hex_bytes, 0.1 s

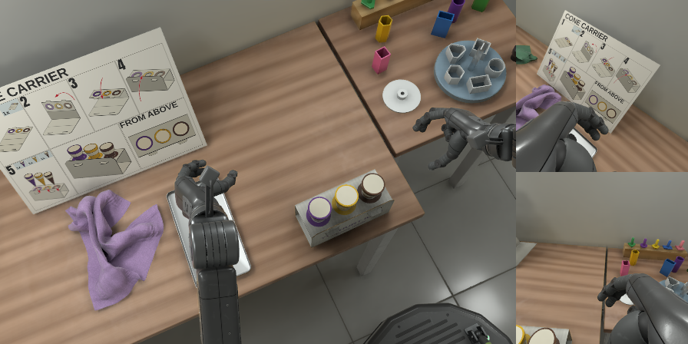R 268 1021 447, -52 84 -12, -17 3 99, 70, tips 16 4 124, 24 89 125, 7 89 125, -10 40 66, -21 39 59. L -145 949 373, 38 64 66, 92 -22 -32, 50, tips 15 -15 124, 24 -79 125, 6 -79 125, -10 -40 66, -21 -39 60. Base. Camera 2067, -6 93 36, 100 7 0

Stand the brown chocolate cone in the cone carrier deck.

done
